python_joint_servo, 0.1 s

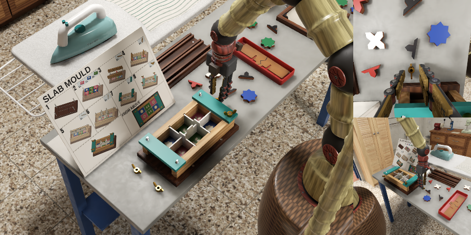R joints 14 16 39 95 1 31 -105, 534 -122 892, 0 0 -100, -100 -2 0, 34. Torso joints 262. Base. Camera -156 816 2207, 43 -45 -78, -73 -69 0
arm.servo_j([0.242, 0.272, 0.676, 1.654, 0.011, 0.534, -1.840])
arm.gripper.move(0.034)
torso.move(0.262)
base.move(0.000, 0.000, 0.000)

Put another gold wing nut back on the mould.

arm.servo_j([0.241, 0.292, 0.682, 1.642, 0.011, 0.523, -1.840])
arm.gripper.move(0.031)
